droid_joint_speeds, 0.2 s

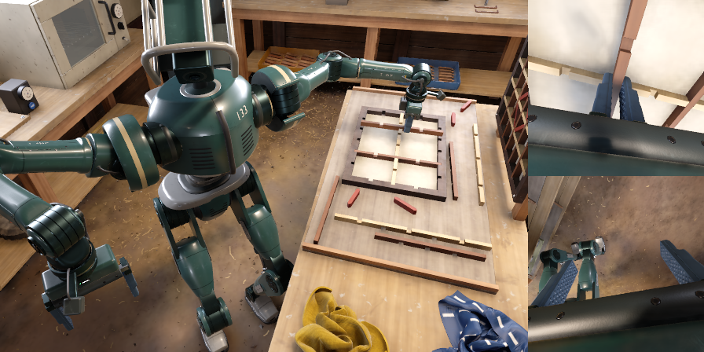R joints -8 118 17 110 -61 87 -155, 370 -387 1071, 0 0 -100, 0 -100 0, 110. L joints 108 121 -105 76 -99 89 0, 117 721 866, -2 -2 -100, 68 -73 0, 11. Torso joints 362. Base. Camera 871 -310 1715, -65 37 -67, 53 85 -5

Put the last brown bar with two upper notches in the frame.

[0.00, 0.00, 0.00, 0.00, 0.00, 0.00, 0.00, 0.00, 0.01, 0.00, -0.08, -0.03, 0.01, -0.07, -0.02, 1.00, 0.000, 0.000, 0.000, 0.00]
